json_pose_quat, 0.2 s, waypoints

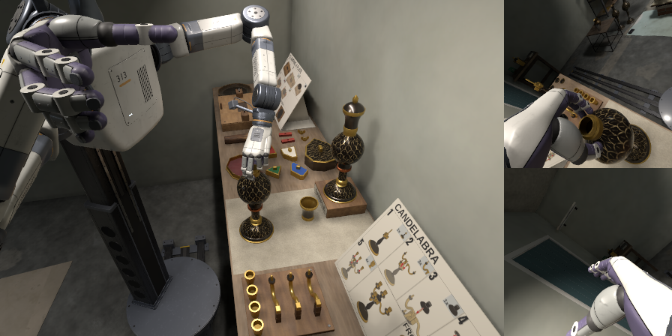R 492 -451 802, 100 -1 2, -1 -100 0, 96, tips 15 -12 123, 21 106 124, 4 106 125, -13 107 122, -28 104 102. L 427 57 278, 0 0 -100, 5 100 0, 48, tips 15 -15 124, 24 -78 125, 7 -79 126, -10 -40 65, -21 -40 59. Base. Camera 665 -672 884, -25 75 -62, 96 28 -5
{"right": {"position": [0.492, -0.451, 0.802], "rotation": [0.002, 0.699, -0.004, 0.715], "gripper": 0.096, "thumb": [0.015, -0.012, 0.123], "index": [0.021, 0.106, 0.124], "middle": [0.004, 0.106, 0.125], "ring": [-0.013, 0.107, 0.122], "little": [-0.028, 0.104, 0.102]}, "left": {"position": [0.427, 0.057, 0.278], "rotation": [0.001, 0.024, 1.000, 0.002], "gripper": 0.048, "thumb": [0.015, -0.015, 0.124], "index": [0.024, -0.078, 0.125], "middle": [0.007, -0.079, 0.126], "ring": [-0.010, -0.040, 0.065], "little": [-0.021, -0.040, 0.059]}, "base": [0.000, 0.000, 0.000]}

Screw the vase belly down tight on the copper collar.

{"right": {"position": [0.492, -0.452, 0.802], "rotation": [0.001, 0.699, -0.005, 0.715]}, "left": {"position": [0.426, 0.057, 0.278], "rotation": [0.001, -0.098, 0.995, 0.003], "thumb": [0.015, -0.016, 0.124], "little": [-0.021, -0.039, 0.060]}}
